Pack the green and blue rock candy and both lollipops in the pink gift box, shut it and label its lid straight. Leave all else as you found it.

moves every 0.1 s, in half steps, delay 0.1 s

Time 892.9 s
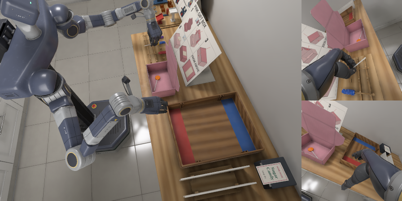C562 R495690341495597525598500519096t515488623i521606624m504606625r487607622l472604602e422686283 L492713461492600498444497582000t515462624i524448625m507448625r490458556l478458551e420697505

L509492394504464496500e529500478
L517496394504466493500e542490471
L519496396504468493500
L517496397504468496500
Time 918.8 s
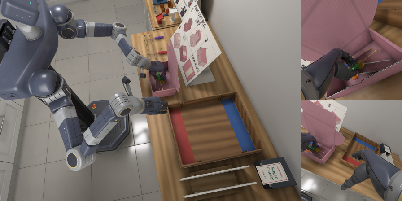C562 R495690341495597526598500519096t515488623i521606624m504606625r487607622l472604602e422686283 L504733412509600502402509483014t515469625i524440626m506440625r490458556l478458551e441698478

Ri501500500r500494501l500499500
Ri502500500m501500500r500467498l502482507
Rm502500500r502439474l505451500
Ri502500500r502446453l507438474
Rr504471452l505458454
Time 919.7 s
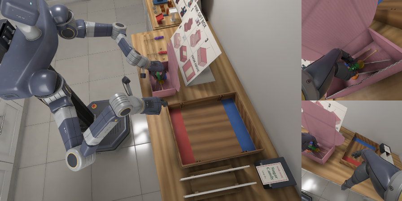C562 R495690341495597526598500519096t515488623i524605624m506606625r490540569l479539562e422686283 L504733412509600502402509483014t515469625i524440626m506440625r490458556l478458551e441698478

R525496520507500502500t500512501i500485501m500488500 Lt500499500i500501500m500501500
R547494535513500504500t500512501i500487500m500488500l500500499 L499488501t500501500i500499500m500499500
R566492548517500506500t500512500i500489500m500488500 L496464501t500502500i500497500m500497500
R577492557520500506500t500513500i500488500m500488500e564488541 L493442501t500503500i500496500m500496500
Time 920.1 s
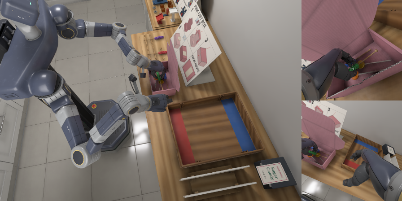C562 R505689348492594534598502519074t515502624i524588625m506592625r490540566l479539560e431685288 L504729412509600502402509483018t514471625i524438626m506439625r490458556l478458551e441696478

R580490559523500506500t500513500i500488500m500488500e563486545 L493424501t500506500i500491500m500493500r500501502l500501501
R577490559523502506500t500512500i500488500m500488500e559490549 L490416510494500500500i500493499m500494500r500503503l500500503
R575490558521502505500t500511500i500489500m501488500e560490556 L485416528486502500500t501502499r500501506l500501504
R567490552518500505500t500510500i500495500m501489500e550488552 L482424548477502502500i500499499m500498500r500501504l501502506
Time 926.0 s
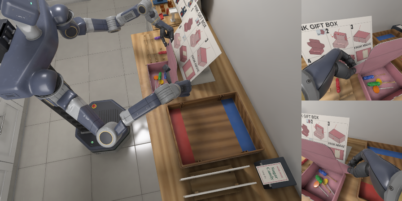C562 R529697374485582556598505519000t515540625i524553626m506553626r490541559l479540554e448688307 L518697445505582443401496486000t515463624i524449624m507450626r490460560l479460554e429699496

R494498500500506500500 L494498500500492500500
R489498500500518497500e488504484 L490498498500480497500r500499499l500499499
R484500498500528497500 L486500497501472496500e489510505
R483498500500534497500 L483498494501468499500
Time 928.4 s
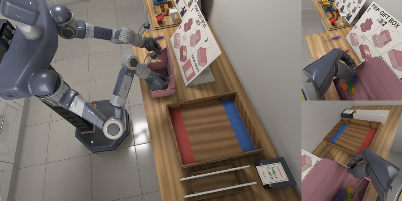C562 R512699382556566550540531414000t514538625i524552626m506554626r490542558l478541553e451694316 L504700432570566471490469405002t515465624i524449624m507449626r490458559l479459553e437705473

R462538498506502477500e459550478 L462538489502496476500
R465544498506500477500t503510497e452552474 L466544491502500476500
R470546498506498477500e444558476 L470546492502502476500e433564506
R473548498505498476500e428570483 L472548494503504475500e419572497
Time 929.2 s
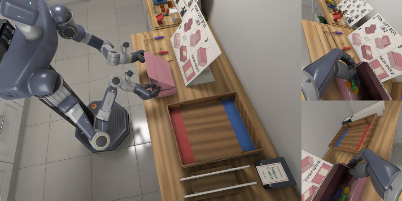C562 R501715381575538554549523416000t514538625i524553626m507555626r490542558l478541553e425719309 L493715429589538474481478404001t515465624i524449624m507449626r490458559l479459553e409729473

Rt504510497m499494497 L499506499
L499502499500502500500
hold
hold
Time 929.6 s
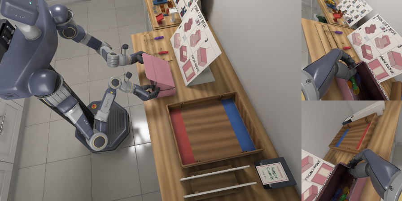C562 R501715381575538554549522416000t514538625i524553626m506555626r490542558l478541553e424720310 L493716429589538474481478404001t515465624i524448624m507449626r490458559l479459553e408730473

Rt502505499i500498499m500497499 Lt501496499i500501500m500503498
Rt499500500i500499500m501500500 Lt500499500i500501500m500501500
Rt500499500i500502500m500502500 Lt500502500i500499500m500498500
R499500501t500498500i500503500m500503500 Lt500503500i500497500m500497500
Rt501497500i500505500m499504500 Lt500504500i500496500m500496500
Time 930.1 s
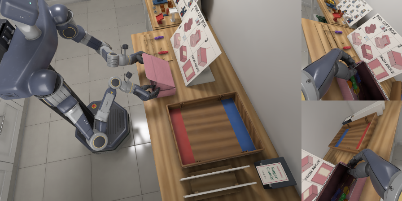C562 R501716381575538554550523416004t514536625i524555626m506557626r490542558l478541553e424720310 L493716429589538473481478404005t515467624i524447625m507447626r490458559l479459553e408730473

Rt501493499i501509499m500507499r500500502l500500501 Lt500507500i501490500m500489500r500500502l500500501
Rt501492499i499511499m500509499l500499504 Lt500505500i500489500m500487499r500500503l500500503
Ri499508499m500506499 Lt500502500m499490499r500500504l500502505
Rt500497500i499503500r500500502l500500503 Li499495500m499496499
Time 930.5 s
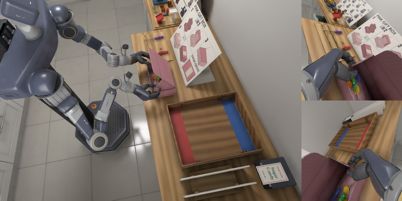C562 R501716381574538555550523416022t515529624i524566625m506566625r490542560l478540556e424720310 L493716429589538473481478404023t515473624i524436625m507434626r490458562l478459556e408730473

Rl500500502 Lt500499500i499499501m499500500l500501503
R490492496r500500502 L490494504m500501500r499500502
R476482484r500500502l501500501e473518501 L472482508
R458474474r500500502l501500501e456524498 L452472510i500501500l501500501e466520485
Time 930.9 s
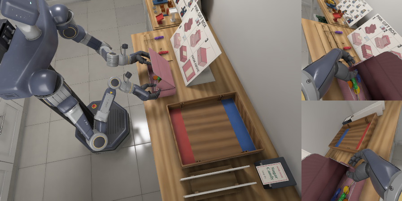C562 R498714379574539555550523416023t515528625i524566625m506566625r490541563l478540558e421721310 L490714430588538473480478404023t515472624i523434626m506434625r490459564l478461559e407730473

R444470468r500500502e455512485 L436470514r500501501e451524478
R440468464494496500500r500500502l500499501e464494468 L430470517504502501500e456518489
R446468461487490501500e471478453 L433470520511508506500e463512497
R460470464476482504500r500499501l501499501 L449472522522518512500r500501501e469510494
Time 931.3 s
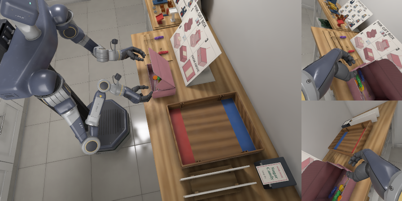C562 R486707371572541555553519417023t515528625i524566625m506566625r490541565l478539559e412720303 L476708433587541472478481404022t515472624i523435626m506434625r490459565l479461559e397735470

R476472470465474506500r500499501 L468472522532526516500e493500504
R489474474459470506500 L481474521536528518500
R496476479457470505500 L488476520538528519500
R498476480459470506500 L491476520536530520500
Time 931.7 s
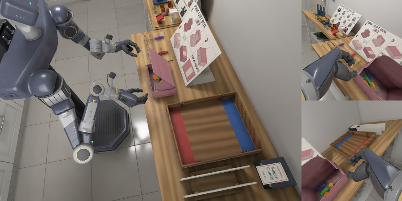C562 R483703365558560554569499427023t515528625i524566625m506566625r490540566l479539560e413708291 L470703438574560468460502409022t515472624i523435626m506434625r490460566l479461559e400733474

R496474482459470506500e511424454 L491476520536530520500
R496476482460472505500e506422458 L490478518536528518500
R496480484465474504500e501432469 L490480515532526516500
R496482487469476505500e500442475 L493480513528522515500e529494481
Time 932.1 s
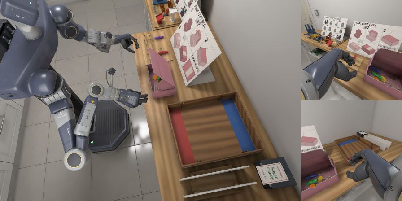C562 R482698361545578545583483447023t515528625i524566625m506566625r490540566l479539560e415692282 L468699442557577472439517422022t515472624i523435626m506434625r490460566l479461559e410725481

R497484489473480504500e502450482 L494480511524518513500e509528420
R499486490477484502500e500460486 L494486508521516510500e496536392
R499488490480486502500e499466490 L494490508520514509500e493528392
R497488491480486502500e499466490 L494492511520514509500e498516397
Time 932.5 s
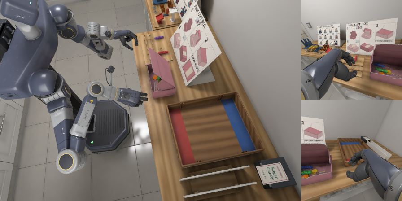C562 R481696358537586535590477463023t515528625i524566625m506566625r490540566l479539560e415682279 L467696444547586479428524435022t515472624i523435626m506434625r490460566l479461559e412731461

R497488494482486501500e497466491 L494492511518514510500e502504404
R497490494483486503500 L494492508517512509500e506494414
R499492496489492503500 L496494507511508506500e504494443
Le499498479
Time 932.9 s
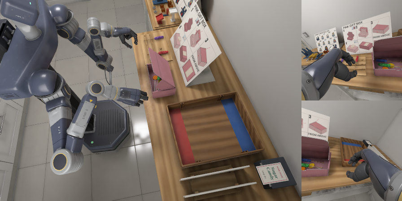C562 R481694356532591527593475474023t515528625i524566625m506566625r490540566l479539560e414675277 L466694446539591485421525445022t515472624i523435626m506434625r490460566l479461559e413731444

R497498503
hold
hold
hold
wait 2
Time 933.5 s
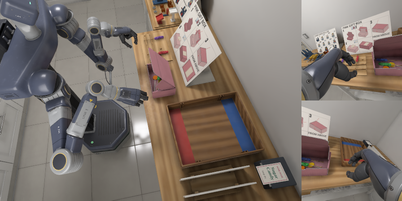C562 R481694356532591527593475474023t515528625i524566625m506566625r490540566l479539560e414675277 L466694446539591486421526445022t515472624i523435626m506434625r490460566l479461559e412730443

L497500503
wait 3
Rt500498500i500504501m500501500
Rt500487502i500516503m500510502r500498510l500499503
Rt500473501i499526502m499522503r499507535l501498519
Rt500466499i498532498m498527502r497532552l498517542
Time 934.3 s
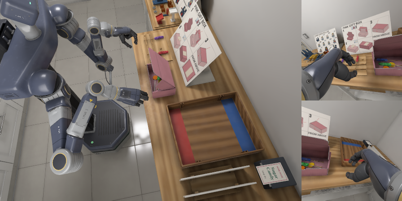C562 R481694356532591527593475474050t515515626i523582628m506577627r490538580l479537566e414675277 L466694446539591485421526445022t515472624i523435626m506434625r490460566l479461559e412731443

Rt500473497i498523497m498527499r498558543l493553542
Ri498513497m499520497r499552520l492559523
Rr500534502l494546499
Rr500517498l500517494
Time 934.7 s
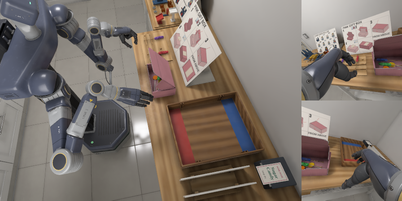C562 R481694356532591527593475474096t515489623i521605624m504605626r488598623l471596607e414675277 L466694446539591485421526445022t515472624i523435626m506434625r490460566l479461559e412731443

Rl500509495
Rl500505497
hold
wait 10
R500482520493488504500t500508501i500492501m500495500r500495500l500496502 L511498509506514497500t500506500i500493500m500494500
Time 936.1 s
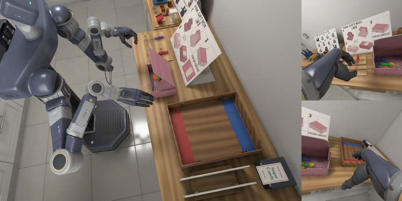C562 R481694356532591527593475474096t515488623i521606624m504607625r487607622l472602603e414675277 L466694446539591485421526445022t515472624i523435626m506434625r490460566l479461559e412731443

R502462540486476508500 L527496516511530495500t500515500i500485500m500486500
R506448561480466511500m500495500 L539498523513540493500t500522500i500478500m500478500
R507438574477460514500m500495500r500496500 L543498525514546492500t500526500i500475500m500475500
R508436584477460517500r500496500e587418558 L545496526514550492500t500526499i500476499m500474500
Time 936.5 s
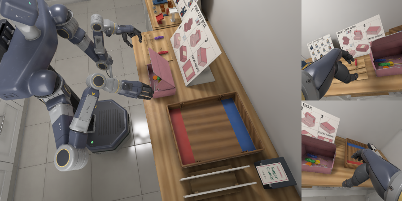C562 R482686365521596521598480496088t515496624i521598625m504601625r488602622l473596607e429662283 L473694449539591484411532468059t515489625i523416626m506416626r490460566l479461559e412731448

R513442591477464517500e595432581 L546494525516550490500t500518498i500484498m500482499
R519460598478474518500e601456602 L546494525516550490500i500492498
R525480601483486519500 L546496525516550490500i500497499
R531498601486498517500 L549494522516548490500m500499500
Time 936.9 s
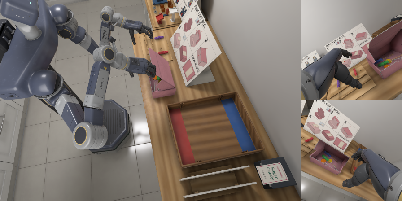C562 R485676385503600508598496521087t515496624i521598625m504598625r488598622l473596607e450649304 L484693454537591480408539508096t515511623i524395624m506394625r490460566l479461559e419728455

R531510595486506514500 L549494516516548493500
R514524572490508513500 L551492509517548495500
R496534545494506511500e522502554 L554492501520548498500
R480538517496502510500e508504520 L558492491523548498500
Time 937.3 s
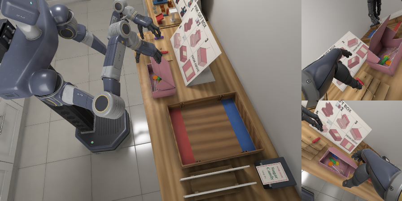C562 R490679403491600498598509518087t515496624i521598625m504598625r488598622l473596607e459646324 L496692457533592478420540546096t515512623i524394624m506393625r490460566l479461559e429719462

R469536497498500510500e500504497 L561492483524546499500
R462534489498500513500e499506490 L564492474527544502500
R462530489498502516500e500508494 L568492467530542505500
R466526494497500514500 L570492460531542506500
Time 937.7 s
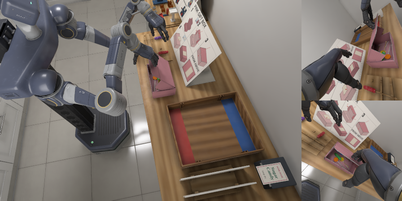C562 R483687403482598496597519517087t515496624i521598625m504598625r488598622l473596607e459646323 L510691454525596486442526577096t515512623i524394624m506393625r490460566l479461559e441704466

R473524495498500513500 L570496452528540506500
R483514497 L566504439527538505500
Rm500499500 L559516423525532503500
L541528413516520502500
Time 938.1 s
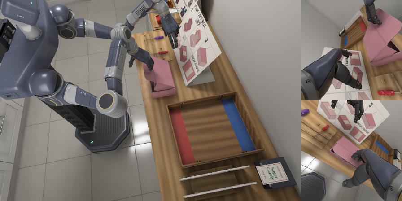C562 R479691403475597495595526517087t515496624i521598625m504598625r488598622l473596607e459648323 L525692443517598500468505595096t515512623i524394624m506393625r490460566l479461559e450684462

L524540407507508499500
L516546404
L512548408501500499500
L506554425
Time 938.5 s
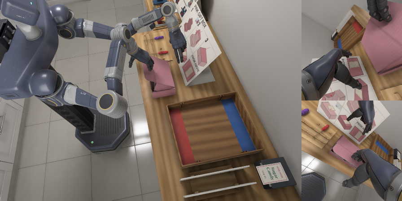C562 R479691402475597495595526517087t515496624i521598625m504598625r488598622l473596607e459648323 L531701423517598505474500597096t515512623i524394624m506393625r490460566l479461559e451684452

L501562443
Rm499498500 L495568469
Rm499498501 L490568490
L484556498
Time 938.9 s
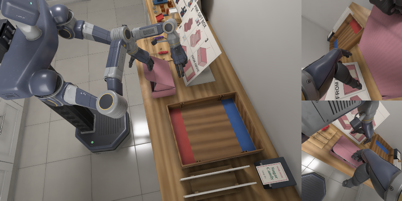C562 R479691402475597495595526517087t515496624i521598625m504597625r488598622l473596607e459648323 L531715412517598505474499597096t515512623i524394624m506393625r490460566l479461559e448692448

L479540498
L476524495
Rm501500500 L476512495
L483502497
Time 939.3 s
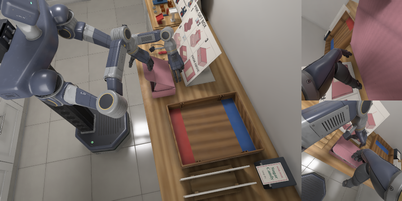C562 R479691402475597495595526517086t515496624i521598625m503597626r488598622l473596606e459648323 L527723411517598505474500597096t515512623i524394624m506393625r490460566l479461559e445700448

hold
L496500501
hold
Lt501501500
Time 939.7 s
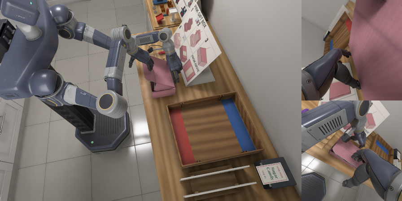C562 R479691402475597495595526517087t515496624i521598625m504597626r488598622l473596606e459648323 L526724411517598505474500597096t515512623i524394624m506393625r490460566l479461559e444701448

hold
Rm500500499
hold
R500502500
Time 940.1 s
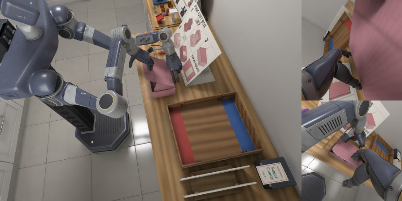C562 R479691402475597495595526517087t515496624i521598625m504597625r488598622l473596606e459648323 L526724411517598505474500597096t515513623i524394624m506393625r490460566l479461559e444701448

R514514503499500504500
R528526506497500511500
R534534506498500516500
R537534506498500516500m500501501
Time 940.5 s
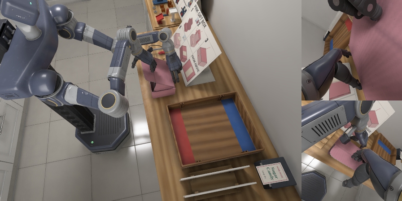C562 R484696403468594494593533516086t515496624i521598625m504597625r488598622l473596606e461652326 L526724411517598505474500597096t515513623i524394624m506393625r490460566l479461559e444700448

R531528506498500510500
R525520506499500504500
R521516505499500499500
R517514503500500494500
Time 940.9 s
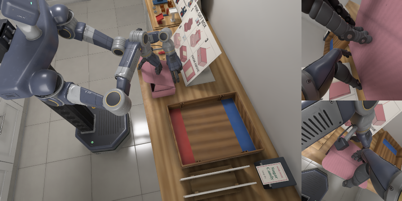C562 R490701405463593493591537516089t515494624i521598625m504598626r488598622l473596606e462655329 L526724411517598505474500597096t515513623i524394624m506393625r490460566l479461559e444701448

R510512502503500489500e497498491
R506510500505500482500t501505501e495496483
R501510499505502473500t501507502
R501510499505502470500t500509502 Li502500500
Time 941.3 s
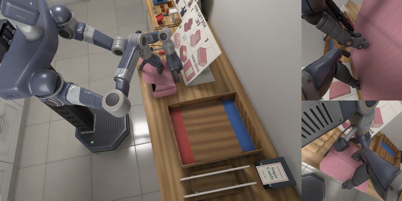C562 R492704405476597495595525517094t515489623i521598625m504598626r488598622l473596606e461655326 L526724411517598505474500597096t513512623i522394624m506393625r490460566l479461559e444700448

R499508499506500475500t500511503m500499500 Lt503500500
R497506500505500479500t500514503 Lt504500500
R500504500502500487500t500516503 Li503500500
Rt500518503 Lt505500501
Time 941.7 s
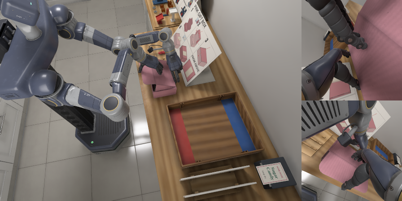C562 R492705405489599497598511518094t515489623i521598625m504597626r488598622l472597606e460656323 L526724411517598505474500597096t513513622i522394624m506393625r490460566l479461559e444700448

Rt501519503 Li503500500
Rt500519503 Li503500500
Rt500519503 Lt506500500
Rt500520503m500499500 Li503501500
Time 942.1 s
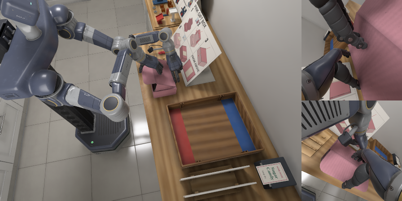C562 R492705405490599497598510518092t515491623i521598625m504598625r488598622l472597606e460655323 L526724411518598505474500597096t513512623i523394624m506393625r490460566l479461559e444700449

Rt501521503 Li503502500
R503502500501502499500t501521502 Lt508501500i503503501
Rt501522502m500498500 Li503505502
Rt501522502i500499500m500497500 Lt508502500i503505502
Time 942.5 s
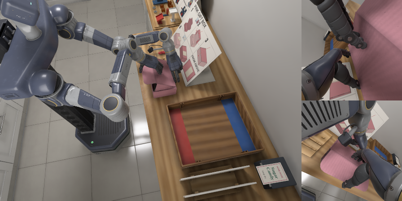C562 R492705405491600498598509518091t515493624i521598625m504599625r488598622l472597606e460655323 L526724411518598505474500597096t514512623i523396624m506393625r490460566l479461559e444700448

Rt501522502 Li503506502
Rt501522502i500498501m500496501 Lt507501500i502507502
Rt501523502i500497501m500495501 Lt507500500
Li502507501
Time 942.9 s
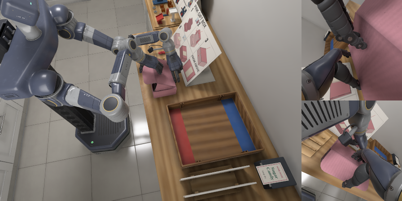C562 R492705405491600498598509518090t515494624i521599625m504600625r488598622l472597606e460655323 L527723411518598505474500597096t514513623i524398625m506393625r490460566l479461559e444700448

R504506499500500494500t501524502m500494501 Li502506501
R503510497502502484500 Lt508499500
R501512499503502477500i500497501m500494501 Lt509499500i502507502
R501514499505502473500t501524502
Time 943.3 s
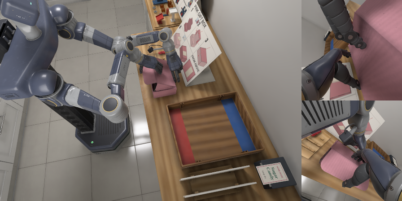C562 R492705405503600500598497518087t515496624i521598625m504598625r488598622l472597606e460656321 L527724411518598505474500597096t515512623i523401626m506393625r490460566l479461559e444700448

R500518497505502473500e497504491 Lt507500500
R501518499505500473500m500495501 Lt505500500i502505501
R504518499505500473500t500519501i501496500 Lt503499500
R507518499506502475500 Lt502499500i502504500
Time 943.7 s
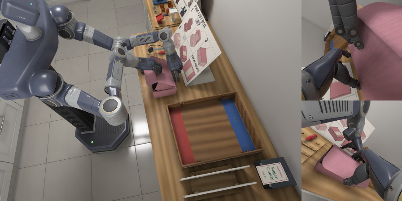C562 R493708405526597504595474518080t516503626i521598625m504597625r488598622l472597606e459657320 L527723411518598504474501597096t515512623i523403626m506393625r490460566l479461559e445700449

R511520500505502479500t500514500
R517520503503500483500t500511500i500497501 Li502504501
R524520505503500489500t499507500e503512509 Li501505502
R527518505t499504500i499497501 L494500500t502500500
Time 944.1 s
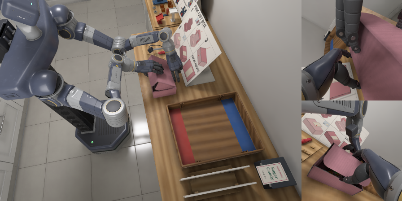C562 R497711406540591507590460516073t516508626i522597626m504596626r488598622l472597606e460661321 L526723411517598505474500597096t516511623i524404627m506393625r490460566l479461559e444700448

R527516505498500507500i499495500m500498500r500493500l500496502 Lt503501500i501502500
R525514503497500517500t500508500i499493501m500498500 Lt504501500i501499500
R517510503495502521500t501513499i500491501m500496500 Li501497499
R506508500495502524500t500509499i500494501m500497500 Lt502500499i501497499
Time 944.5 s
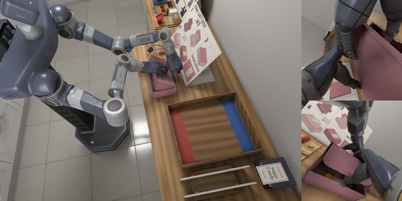C562 R503714406531595504594469517066t516513626i521593626m504594626r488592622l472592608e460661322 L526723411517598505474500597096t518512623i524405627m506393625r490460566l479461559e444700448

R499510501495500527500t500503499i500494500m500497500l500499501 Li501497499
R497516500495500530500t499497499i500496500m500499500e501494504 Lt501500499
R497516500495500527500t500494500i501499500e503494509 Lt500498500i500497499
R494516500495500524500t500495500i501503500m500501500e503500506 Lt498497501i500497499
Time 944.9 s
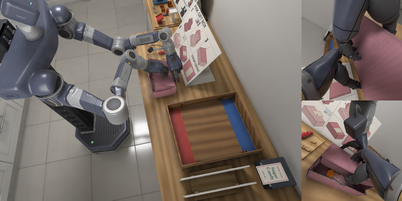C562 R502716406513599502598487517067t515509625i521590626m504593625r488592622l472591608e461659323 L526724411517598505474500597096t517510622i523404626m506393625r490460566l479461559e444700449

R492516500497500520500t500497500i501504500m500501500 Lt501498500
Rt500499500i500501500 Lt498498500i501499500
Lt502499500i501500500
Rt500502500i501500500r500501500 Lt502500501
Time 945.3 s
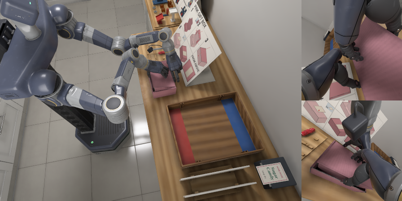C562 R501717406507600501598493517078t515501624i521593626m504596624r488591622l472591608e461659323 L526724411517598505474500597095t516508622i523403626m506393625r490460566l479461559e444700448

Rt500502500i500501500 Lt500503501
Lt500504500i501500500
hold
Rr500501500 L497500500t502503499
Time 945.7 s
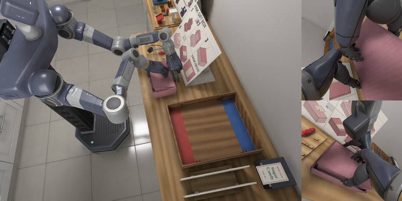C562 R501717406507600501598493517080t515500624i521593626m504596624r488592622l472591608e461659323 L526724411517598505474500597096t516511623i523404626m506393625r490460566l479461559e444700448

hold
hold
Rt500503500 Lt502502499i501500501
Rr500501500 Lt502501499
Lt503501499i502498499
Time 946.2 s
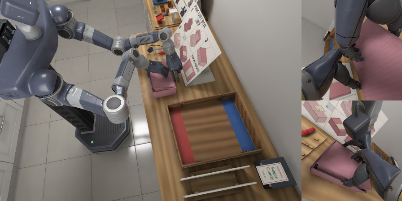C562 R501717406506600500598494517080t515499624i521593626m504596624r488593622l472591608e461659323 L526723411517598505474500597096t516513622i523403627m506393625r490460566l479461559e444700448

Lt502499500i502498499
Lt503498500i502497498
Rr500501500 Lt500496501i502495498
Lt502496501i502493497
